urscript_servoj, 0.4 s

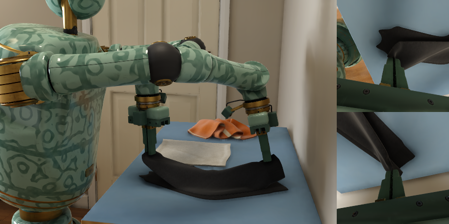R joints 113 -6 -114 51 -106 87 -145, 653 7 886, 24 -8 -97, 9 99 -6, 2. L joints 112 10 -98 124 120 -97 25, 341 -9 888, 5 -2 -100, 88 -46 5, 2. Torso joints 222. Base. Camera 591 -1036 1217, -19 96 -21, 98 19 1
servoj([1.9739, -0.1001, -1.9903, 0.8946, -1.8520, 1.5152, -2.5228]) # right
rq_move(250) # right
servoj([1.9552, 0.1774, -1.7028, 2.1583, 2.0918, -1.6846, 0.4318]) # left
rq_move(250) # left
set_torso([0.222])
set_base([0.000, 0.000, 0.0000])

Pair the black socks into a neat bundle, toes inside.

servoj([1.8621, -0.1882, -2.0120, 0.7687, -1.8694, 1.4536, -2.5138]) # right
rq_move(255) # right
servoj([1.8408, 0.2313, -1.7993, 2.2053, 1.9082, -1.6484, 0.4465]) # left
rq_move(252) # left
set_base([0.000, 0.000, 0.0002])
